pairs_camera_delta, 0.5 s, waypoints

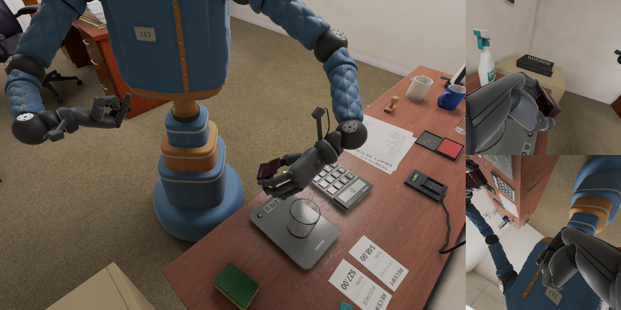R -284 -155 651, 66 -75 3, 39 38 84, 0, tips 23 44 81, 23 47 124, 6 44 75, -13 40 67. L 92 54 632, -74 24 62, 35 -65 67, 45, tips 17 -16 124, 26 -78 125, 6 -76 124, -15 -71 121. Camera 678, 0 -70 -71

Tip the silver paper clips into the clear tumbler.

R: position x=-1 y=+0 z=+0 rotation rx=+0.1 ry=-0.2 rz=+0.0 thumb thumb_x=+0 thumb_y=+0 thumb_z=+0 index index_x=+0 index_y=-1 index_z=+0 middle middle_x=+0 middle_y=+0 middle_z=+0 ring ring_x=+0 ring_y=+0 ring_z=+0 | L: position x=+35 y=+28 z=-12 rotation rx=+1.6 ry=-18.9 rz=-9.2 grip=-15 thumb thumb_x=+4 thumb_y=-27 thumb_z=-6 index index_x=-2 index_y=+19 index_z=-4 middle middle_x=+0 middle_y=+9 middle_z=-2 ring ring_x=+0 ring_y=+0 ring_z=+0
